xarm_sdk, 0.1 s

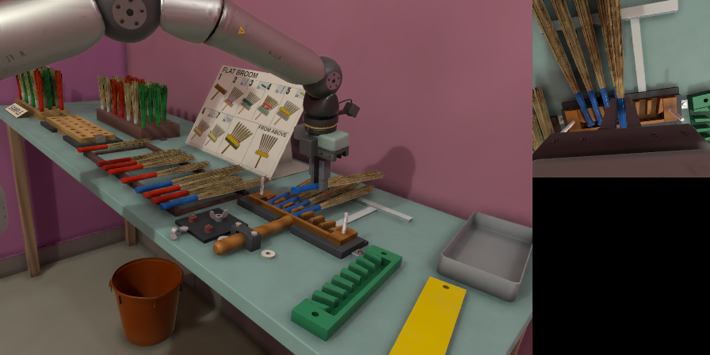R 732 241 86, 13 10 -99, 57 -82 -1, 12. Camera 513 -521 373, 13 93 -34, 99 -11 8
arm.set_servo_cartesian([732.5, 240.7, 85.6, -179.6, -9.4, 34.6])
arm.set_gripper_position(96)

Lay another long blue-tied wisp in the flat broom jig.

arm.set_servo_cartesian([752.0, 233.2, 61.6, -180.1, -9.8, 34.3])
arm.set_gripper_position(3)
